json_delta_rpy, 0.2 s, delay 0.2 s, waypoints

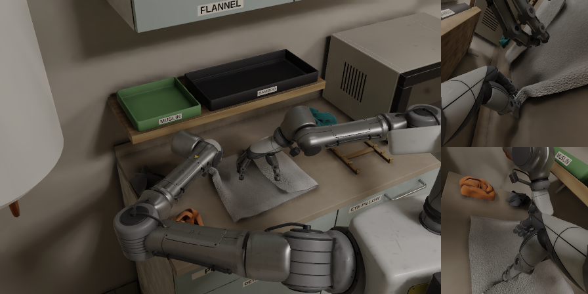R 594 167 68, -2 -1 -100, 42 91 -2, 94, tips 10 -4 134, 25 106 136, 6 107 135, -11 106 132. L 724 304 29, 35 10 -93, -48 88 -8, 0, tips 18 -45 133, 25 -62 136, 7 -62 137, -11 -53 131. Base. Camera -419 521 996, 78 -18 -61, -23 -97 -1

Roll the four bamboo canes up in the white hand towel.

{"right": {"position": {"x": -17.4, "y": 20.7, "z": -7.8}, "rotation": {"roll": -0.1, "pitch": 0.1, "yaw": 6.5}, "grip": 0.88, "thumb": {"thumb_x": 0.0, "thumb_y": 1.0, "thumb_z": 0.0}, "index": {"index_x": 0.0, "index_y": -3.0, "index_z": 0.0}, "middle": {"middle_x": 0.0, "middle_y": -3.0, "middle_z": 0.0}, "ring": {"ring_x": 0.0, "ring_y": -1.0, "ring_z": 0.0}}, "left": {"position": {"x": -0.2, "y": 0.1, "z": 0.2}, "thumb": {"thumb_x": 1.1, "thumb_y": -15.5, "thumb_z": -6.4}, "index": {"index_x": -2.1, "index_y": 12.8, "index_z": -5.0}, "middle": {"middle_x": -0.6, "middle_y": 9.3, "middle_z": -4.4}, "ring": {"ring_x": 0.0, "ring_y": -0.4, "ring_z": 0.0}}}
